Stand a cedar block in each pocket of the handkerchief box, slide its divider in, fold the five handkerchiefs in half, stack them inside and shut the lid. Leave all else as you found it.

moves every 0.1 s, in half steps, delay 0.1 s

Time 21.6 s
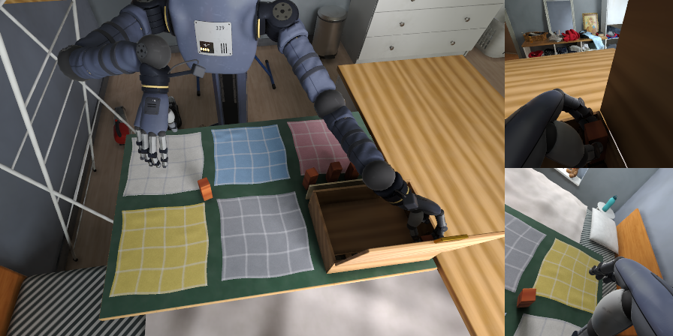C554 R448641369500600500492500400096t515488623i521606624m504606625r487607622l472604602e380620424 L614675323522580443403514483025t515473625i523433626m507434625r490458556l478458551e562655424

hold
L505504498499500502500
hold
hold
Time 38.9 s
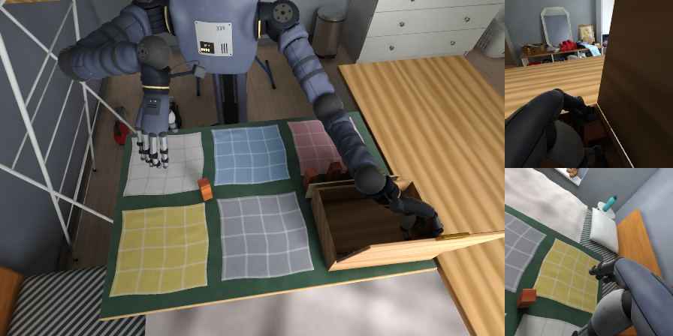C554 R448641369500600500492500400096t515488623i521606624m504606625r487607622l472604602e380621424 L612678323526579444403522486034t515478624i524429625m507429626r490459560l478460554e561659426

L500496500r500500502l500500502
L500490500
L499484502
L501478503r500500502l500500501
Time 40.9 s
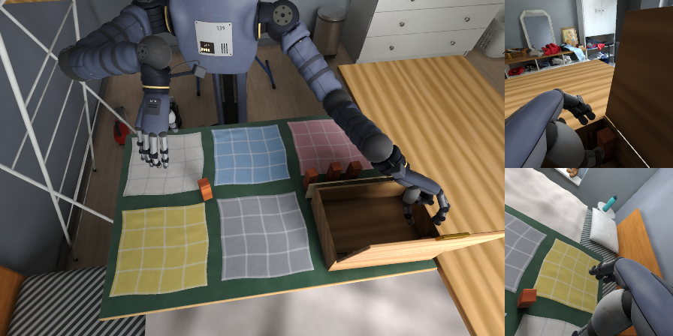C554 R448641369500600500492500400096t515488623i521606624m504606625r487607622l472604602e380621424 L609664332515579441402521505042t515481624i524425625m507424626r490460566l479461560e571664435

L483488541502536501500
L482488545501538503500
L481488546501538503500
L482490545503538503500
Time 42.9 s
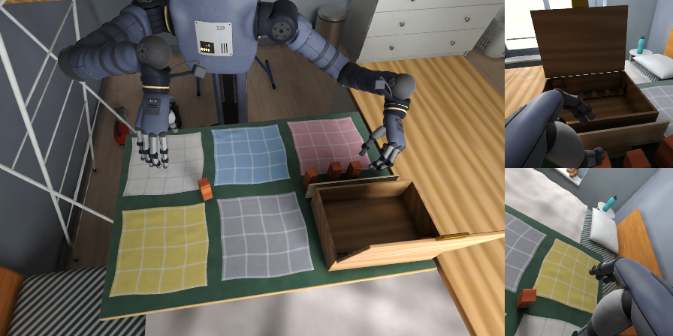C554 R448641369500600500492500400096t515488623i521606624m504606625r487607622l472604602e380620424 L586666380448581472472515595042t515481624i524425625m507424626r490460566l479461560e592671484

L491520520502514501500
L493522513502510501500
L496526505
L499530502
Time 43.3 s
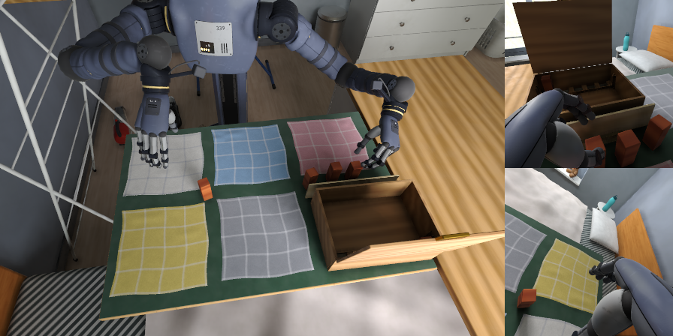C554 R448641369500600500492500400096t515488623i521606624m504606625r487607622l472604602e380620424 L584670384445581478481514597042t515481624i524425625m507424626r490460566l479461560e591673486

L500534500
L500538500
L500534500
L500528500
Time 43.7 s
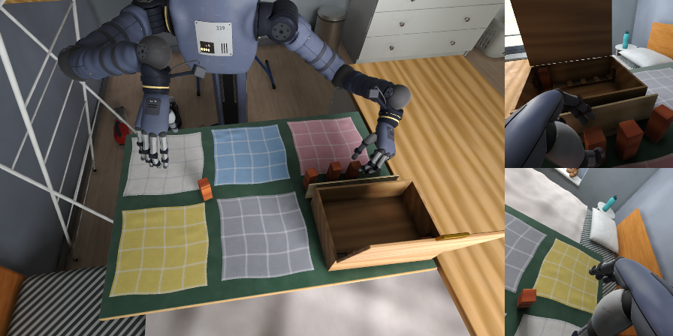C554 R448641369500600500492500400096t515488623i521606624m504606625r487607622l472604602e380620424 L584678384445581478481514597042t515481624i524425625m507424626r490460566l479461560e588677488

hold
L498504499
hold
hold
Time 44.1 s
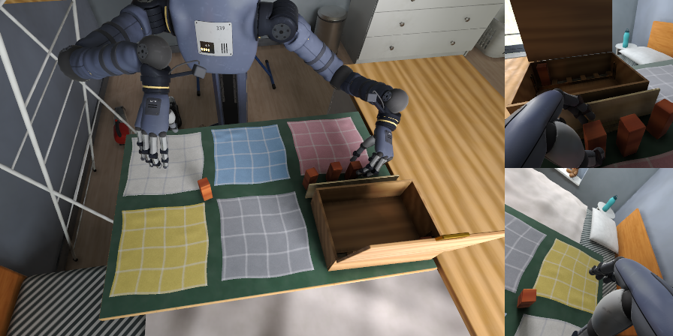C554 R448641369500600500492500400096t515488623i521606624m504606625r487607622l472604602e380620424 L584681384445581478481513597042t515481624i524425625m507424626r490460566l479461560e587678488

Lt500496500i500504500m500505500
Lt500495500i500505500m500506500
Lm500506500
Lt500496500i500505500m500506499
Lt500496500i500505500m500506499
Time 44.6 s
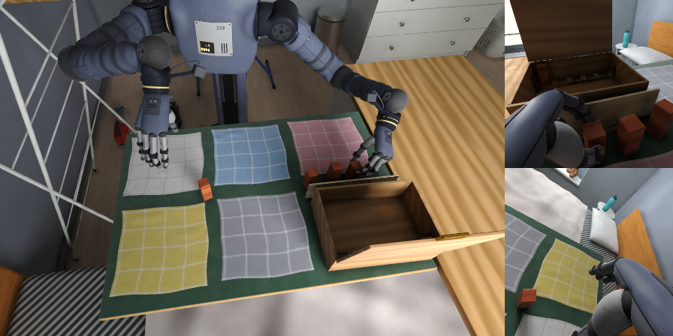C554 R448641369500600500492500400096t515488623i521606624m504606625r487607622l472604602e380620424 L584680384445581478481513597033t515477624i524429625m507430626r490460566l479461560e587678488

Li500505500m500506500
Lt501500500i499500500m499500500
Lt501493498i499502499m499502499r500499499l500500499
Lt501486497i499505499m499504498r500500497l501500497
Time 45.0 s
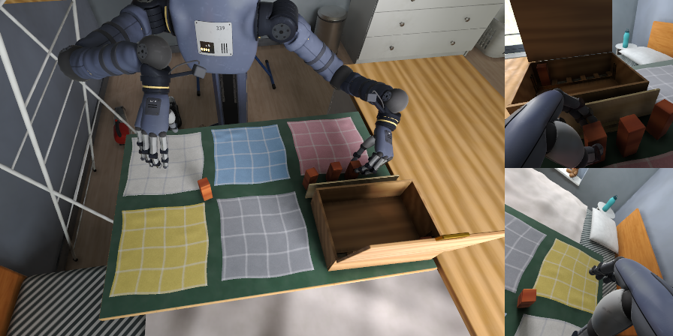C554 R448641369500600500492500400096t515488623i521606624m504606625r487607622l472604602e380620424 L584680384445581478481514597028t515476625i524433626m507434626r490460566l479461560e587678488

Lt501482495i499508498m500507497
Lt501484496m500508497r500500497l501499497
Lt501484496i499510498m500509497r500500497l501500497
hold
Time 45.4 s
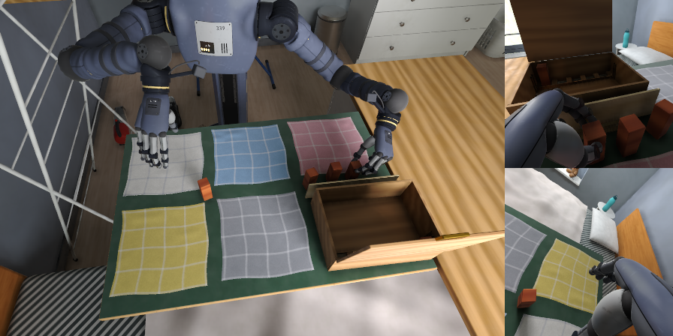C554 R448641369500600500492500400096t515488623i521606624m504606625r487607622l472604602e380620424 L584680384445581478481513597026t515473624i523432625m506434625r491460563l479461557e587678488

Lr500500497l500500498
Lr499500497l500500498
hold
L500490500500498500500r500499498l500499498
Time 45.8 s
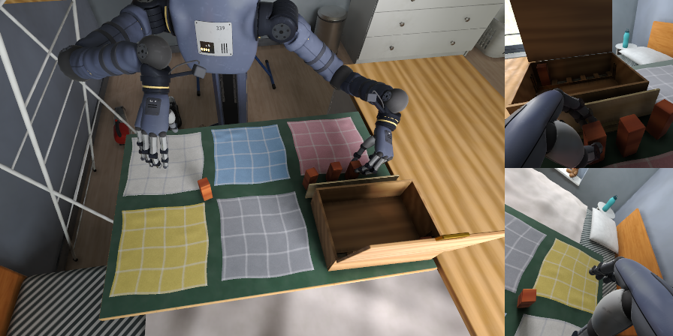C554 R448641369500600500492500400096t515488623i521606624m504606625r487607622l472604602e380620424 L584680384445581478481514597025t515474624i523433626m506434625r490460559l479461554e587678488

L499478502
L499466502500496500500
L500462500500494500500i499508497r499499499l500499499
L502460501500494500500
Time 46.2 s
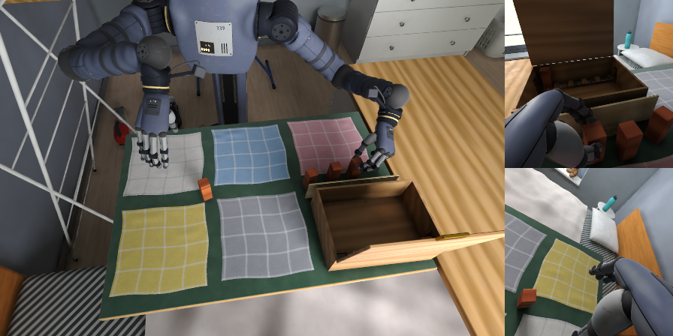C554 R448641369500600500492500400096t515488623i521606624m504606625r487607622l472604602e380620424 L584675384446581477479513597025t515474624i523433626m506434625r491459558l479460552e588677488

L502458501500492500500
L500456500500490500500r500499499l500499499
L501456498500486500500
L502452494500480500500
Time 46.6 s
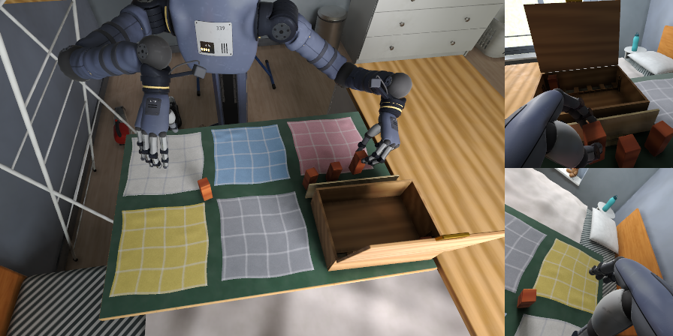C554 R448641369500600500492500400096t515488623i521606624m504606625r487607622l472604602e380620424 L584667384447581473472513595025t515474624i523433625m506434625r490458557l478459551e590674487

L503450491500474500500
L505452487500472500500
L505458485500470500500
L506468483500468500500
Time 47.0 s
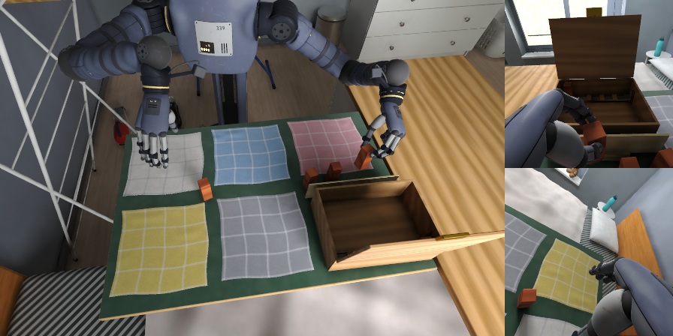C554 R448641369500600500492500400096t515488623i521606624m504606625r487607622l472604602e380620424 L585656381453581464455513588025t515474624i523433625m506434625r490458556l478458551e593670485

L507478481500468500500
L508490477500470500500
L510496472500470500500
L513500464500468500500
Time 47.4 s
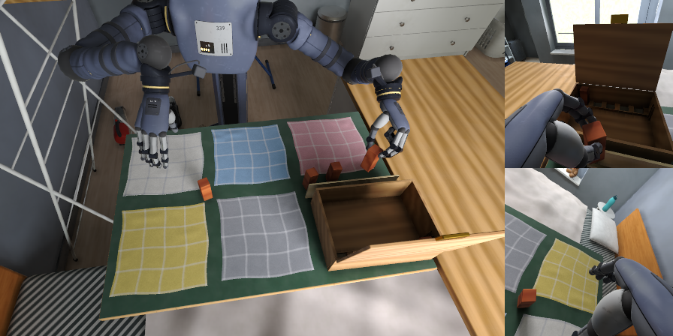C554 R448641369500600500492500400096t515488623i521606624m504606625r487607622l472604602e380620424 L587653377463581454436513576025t515474624i523433625m506434625r490458556l478458551e595666483

L513500456500468500500e514464471
L516502448500466500500e514458460
L518500443501466498500e507462450
L520500437500466500500
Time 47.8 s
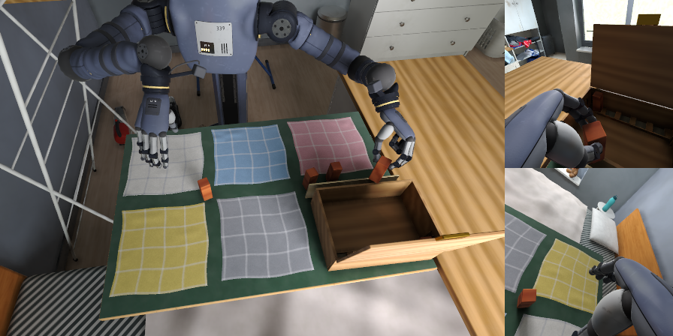C554 R448641369500600500492500400096t515488623i521606624m504606625r487607622l472604602e380621424 L591653366475581447419513558025t515474624i523433625m506434625r490458556l478458551e598659476

L521500435500464500500t500483495i500508498r500499499
L519502435500464500500
L515502433500466500500
L513502433500468500500
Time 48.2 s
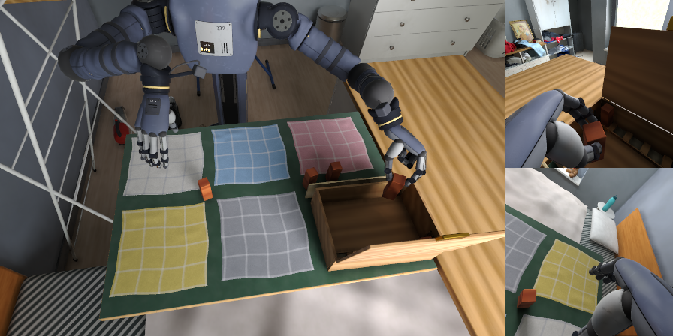C554 R448641369500600500492500400096t515488623i521606624m504606625r487607622l472604602e380620424 L597653352489581443407513535025t514474624i524434625m506434625r490457556l478458551e595656461

L512500436501470498500
L510500442501472498500
L509502446498472499500
L505512449498472499500
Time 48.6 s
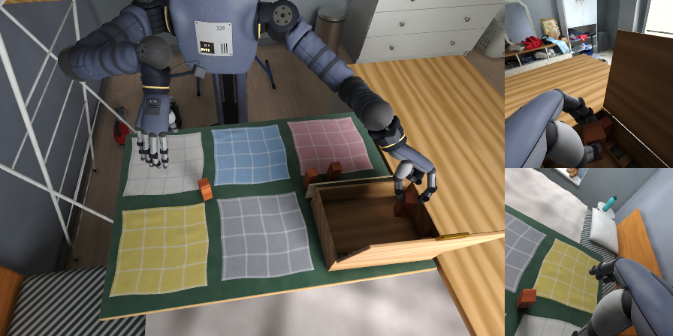C554 R448641369500600500492500400096t515488623i521606624m504606625r487607622l472604602e380620424 L600653339502582442402513514025t513474624i524434625m506434625r490457556l478458551e584657443

L502524452500474500500t503483496
L501538454500476500500
L503550456500476500500
L502554465500482500500
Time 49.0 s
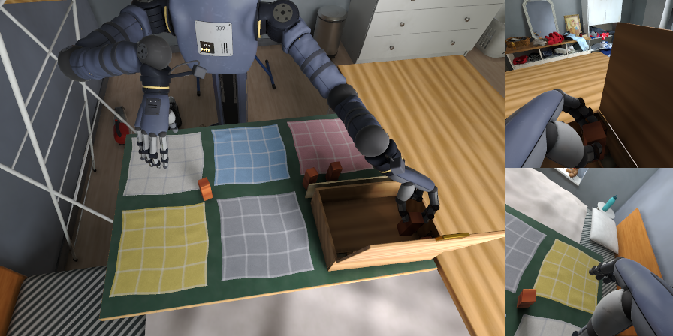C554 R448641369500600500492500400096t515488623i521606624m504606625r487607622l472604602e380620424 L601660329513582444401513496025t514474624i524434625m506434625r490457556l478458551e573655431

L502550471499488497500
L503544480
L502540488500496500500
L501534492
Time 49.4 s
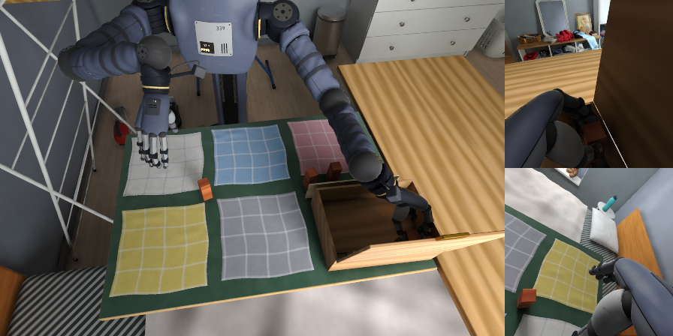C554 R448641369500600500492500400096t515488623i521606624m504606625r487607622l472604602e380620424 L602670323518581445402514488025t514474624i524434625m506434625r490457556l478458551e565655425

L500526494
L499514497
L500504500
hold
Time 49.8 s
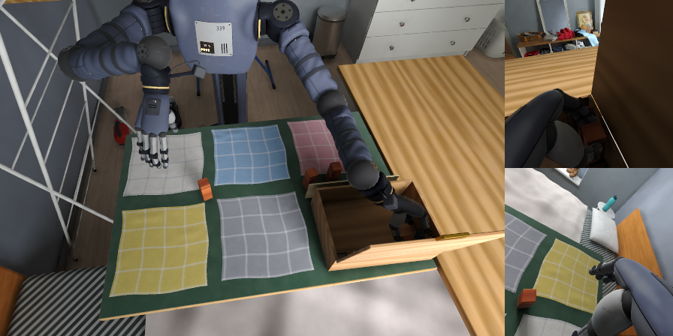C554 R448641369500600500492500400096t515488623i521606624m504606625r487607622l472604602e380621424 L602675322518582445402513487025t514474624i524434625m506434625r490457556l478458551e563655425

hold
L500500500
L499500497
L497500497500498500500
L496500499
L498502499
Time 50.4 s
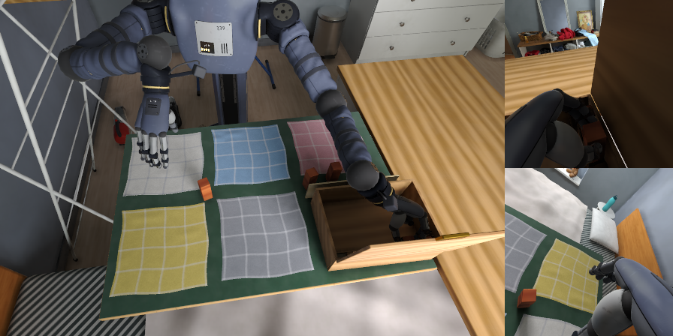C554 R448641369500600500492500400096t515488623i521606624m504606625r487607622l472604602e380621424 L602675321518582445402513486025t514474624i524434625m506434625r490457556l478458551e563655424

L500504500
L502506501
L502508501
L500508500
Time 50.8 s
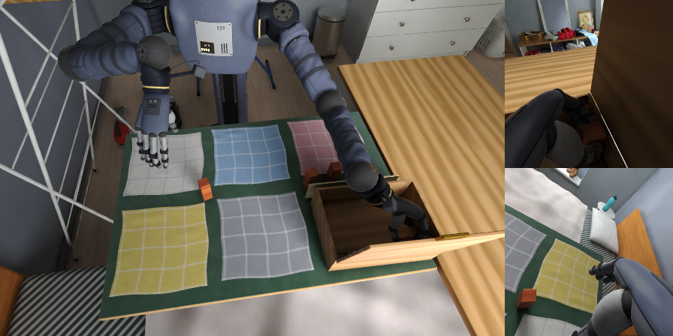C554 R448641369500600500492500400096t515488623i521606624m504606625r487607622l472604602e380620424 L602676321519582445402513486025t514474624i524434625m506434625r490457556l478458551e562655424

L497508501
L499508502
L500506500t503483496
hold
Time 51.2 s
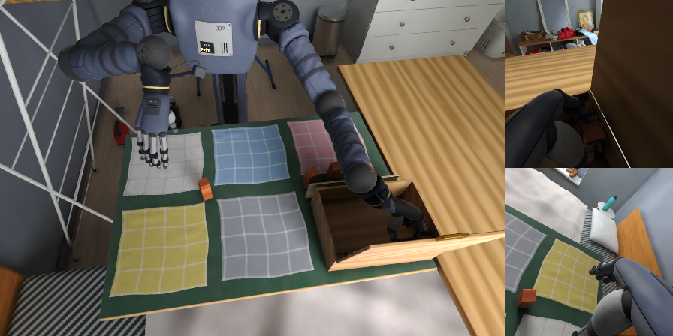C554 R448641369500600500492500400096t515488623i521606624m504606625r487607622l472604602e380621424 L602678322519582445402513486025t514474624i524434625m506434625r490457556l478458551e562656424

hold
hold
hold
Lt502487497i499506499m500506498
Lt501495499i500502500m500502499
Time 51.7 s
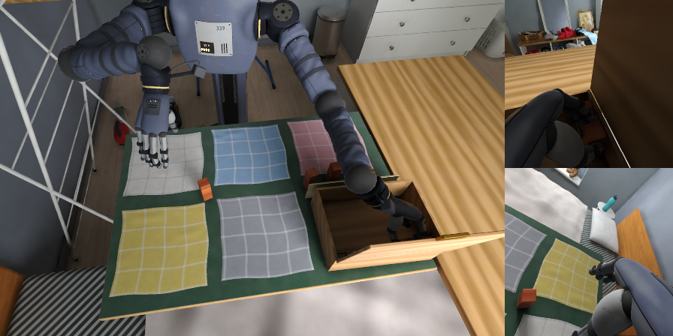C554 R448641369500600500492500400096t515488623i521606624m504606625r487607622l472604602e380620424 L602678321519582445402513486025t515474624i524434625m506435625r490457556l478458551e562656424

Lt500501500i500499500m500499500
Lt500502500i500498500m500498500
Lt500503500i500497500m500497500
Lm500498500
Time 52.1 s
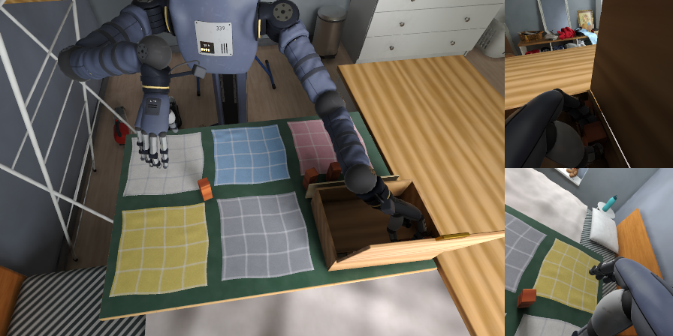C554 R448641369500600500492500400096t515488623i521606624m504606625r487607622l472604602e380620424 L602678321519582445402513486029t515476625i524432625m507433625r490457556l478458551e562656424

Lt500501500i500500499
Li500501500
Li500501500
hold
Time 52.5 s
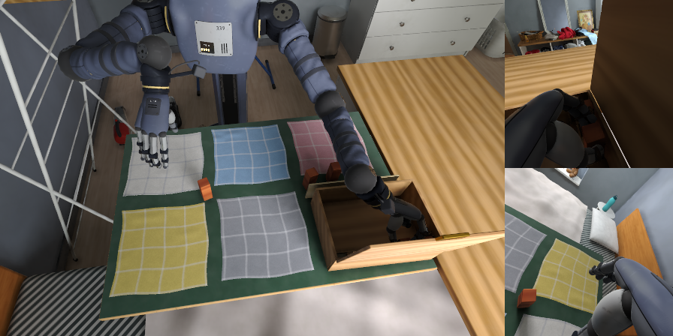C554 R448641369500600500492500400096t515488623i521606624m504606625r487607622l472604602e380620424 L602678321519582445402513486032t515478625i524431625m507431625r490457556l478458551e562656424

L497500501t500501500i500499500m500498500
L497496501
L500492500
L502486501t500501500
